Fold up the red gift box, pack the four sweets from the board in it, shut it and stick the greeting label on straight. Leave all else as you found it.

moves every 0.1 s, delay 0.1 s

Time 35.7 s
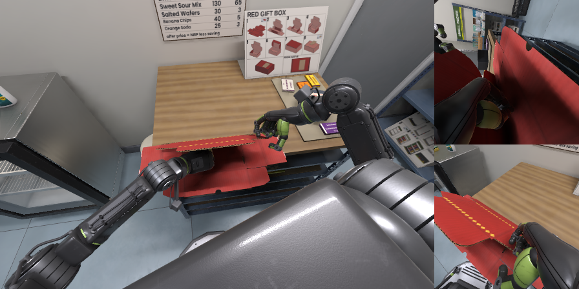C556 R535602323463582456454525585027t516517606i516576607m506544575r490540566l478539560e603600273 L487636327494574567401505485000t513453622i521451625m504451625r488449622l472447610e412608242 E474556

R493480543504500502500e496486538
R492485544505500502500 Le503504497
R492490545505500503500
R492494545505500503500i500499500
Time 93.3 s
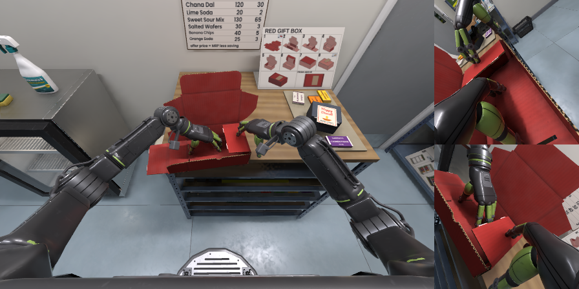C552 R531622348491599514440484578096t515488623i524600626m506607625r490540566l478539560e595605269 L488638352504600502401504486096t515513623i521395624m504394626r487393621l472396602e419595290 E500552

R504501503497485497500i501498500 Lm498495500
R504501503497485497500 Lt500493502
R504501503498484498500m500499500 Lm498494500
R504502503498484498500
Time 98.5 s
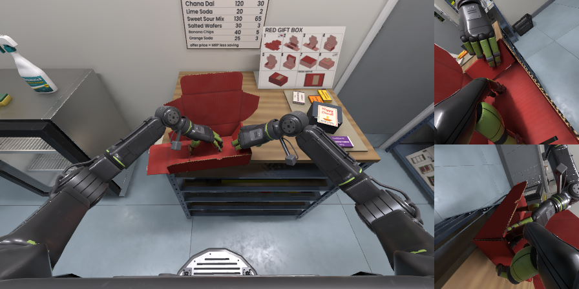C552 R529630350496588547401504485035t515523624i524574626m506571625r490540566l479539560e597598275 L489638351502600503401503485096t518510623i521395624m506394625r487393621l472396602e419595289 E500552

Ri500497499 Lt500498500m500504501
R500500500500500499500i500496499 L496507496498500501500
R501500502500501498500i500496499 L494513494497500501500m499504501
R502500502i500495500 L493516494497500502500
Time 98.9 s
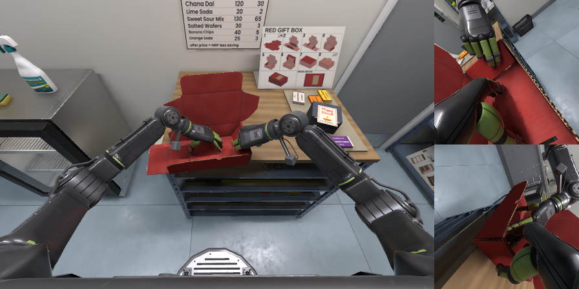C552 R529630351497588547401504485034t515523624i524574625m506571625r490540566l479539560e597598276 L489638351503600502401503485096t518509623i521395624m505394626r487393621l472396602e419595289 E500552

Lt500499500
Ri500494499 Lt501499500m501505501
hold
Ri499494499
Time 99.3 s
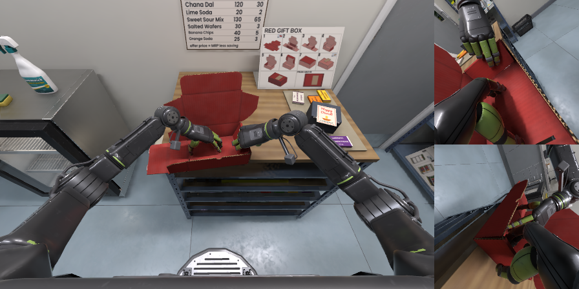C552 R529631352498588547401505486034t515523624i524573626m506571625r490540566l479539560e596598277 L488638351502600502401503485096t516508623i521395624m503393625r487393621l472396602e419595290 E500552

Lt500499501
hold
Ri499495499
hold
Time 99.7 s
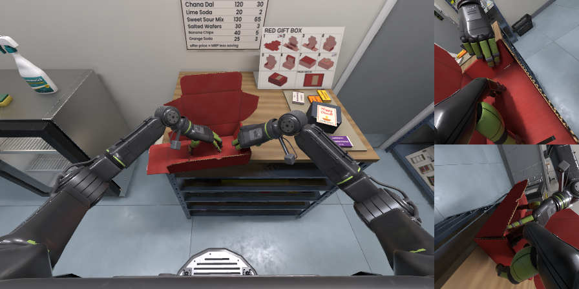C552 R529631352498588547401505486033t515523624i524572625m506571625r490540566l479539560e596598277 L488638351502600501401502485096t516509623i521395624m504393625r487393621l472396602e419595290 E500552

Lt500499500
Rt500504500i499497500m500496500 Lm501506502
Rt500505500i500499500m500495500
Rt500505500i501500500m500495500
Rt500505500i501500500m500500499 Lt499500500m502506502
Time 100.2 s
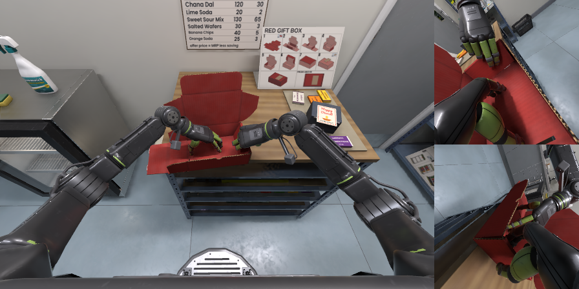C552 R529631352498588547401505486029t515526624i523572626m506569626r490540566l479539560e596598277 L488638351502600501401502485096t516508623i521395624m504393625r487393621l472396602e419595290 E500552

Rt500504500i500499500m500500499
Rt500504500i499499500
R500499500t500504500
Rt500504500
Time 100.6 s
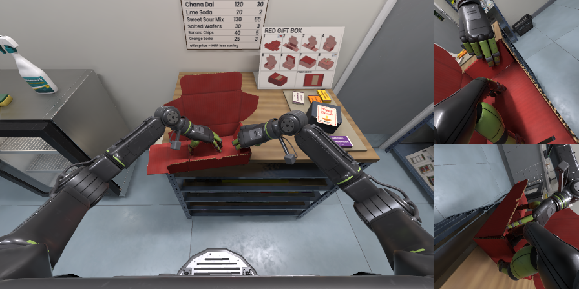C552 R529631352498588547401506486025t515531624i524573626m506569625r490540566l479539560e596598277 L488638351502600501401503484096t516508623i521395624m504393625r487393621l472396602e419595290 E500552

Rt500504500 Lm501507502
Rt500504500
Rt500504500
Rt500503498i500496499m500498499
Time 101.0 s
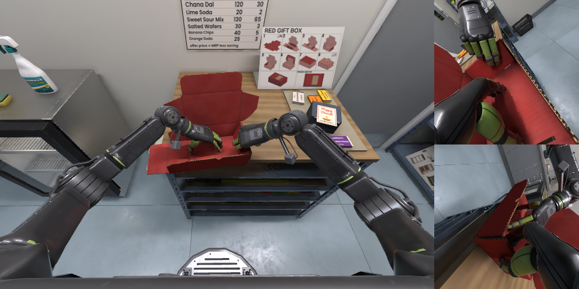C552 R529630352498588547401506486020t515536625i524573626m506570625r490540566l479539560e596598277 L488638351502600501401503484096t516508623i521395624m504393625r487393621l472396602e419595290 E500552

Rt501516494i499489498m500491497r500500498l500501498
Rt503527487i498483496m499485495r500500497l501500497 Lt498499500
Rt504531484i498482495m499484494l501500497
Rr500500497l501501497
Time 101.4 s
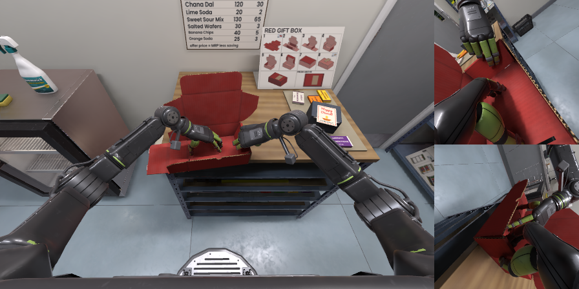C552 R529631352498588547401505486015t515538623i523570625m506567625r490540564l479539558e596598277 L488638351502600501401503484096t516509623i521395624m504393625r487393621l472396602e419595290 E500552

R499498500r500500497l501500497 Lm502507502
R500498500r500500497l500500498
Rr500500497l500500498
R499497500500500501500
